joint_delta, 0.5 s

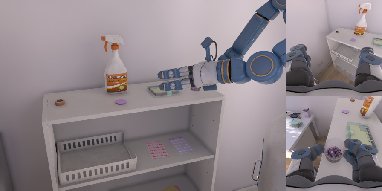R joints -10 22 -26 128 96 47 -62, 484 -110 1119, 56 70 -44, 78 -63 -1, 39, tips 0 -31 115, 15 30 117, -15 31 117. L joints 4 -16 -21 139 -59 -27 108, 433 321 1277, 97 -10 -23, -12 -99 -6, 115, tips 0 72 116, 15 -71 117, -15 -71 117. Torso joints 256. Camera 224 965 1482, 41 -83 -37, -90 -44 0

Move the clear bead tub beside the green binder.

R525547503501533528437485t500506498i500495499m500495498
